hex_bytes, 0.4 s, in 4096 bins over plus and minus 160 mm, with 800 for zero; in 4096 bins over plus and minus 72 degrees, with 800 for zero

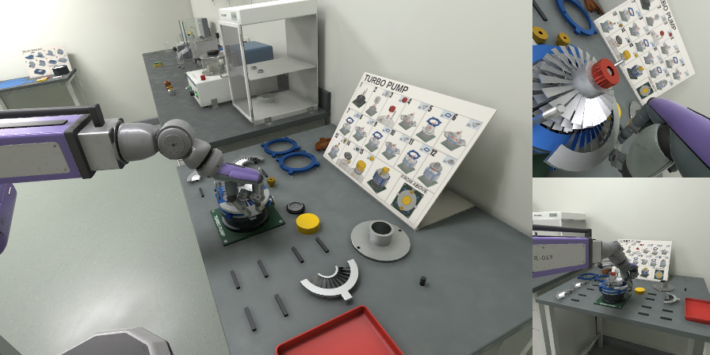R -75 418 515, 15 94 -30, 92 -1 40, 0, tips 15 37 120, 16 61 122, 7 32 70, -8 29 64, -17 31 56. Base. Camera 516, -6 54 84, 99 11 0

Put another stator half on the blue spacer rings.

8778057CB800800800FFF800800800800800800800800800800800800800800800800800800
